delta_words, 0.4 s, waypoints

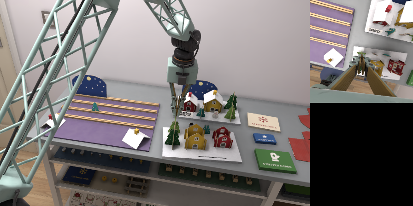R 136 713 974, 0 100 0, 100 0 -4, 1. Camera 857, 3 57 82, 100 -5 0

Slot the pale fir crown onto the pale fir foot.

R down 24 tipaway 0 close 1
